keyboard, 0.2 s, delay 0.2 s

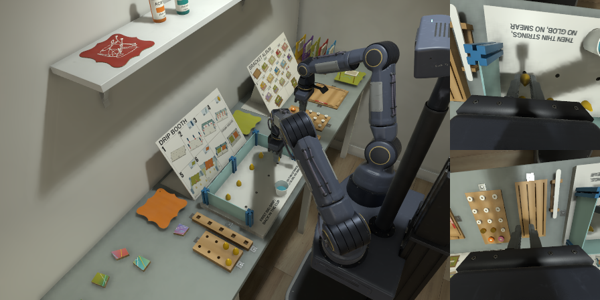R 298 966 1245, 0 100 -1, -55 -1 -84, 16. L 166 1060 1041, 0 100 0, -55 0 -84, 20. Base. Camera 1097, -4 69 72, 100 6 0

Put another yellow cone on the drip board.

L> f4 x20
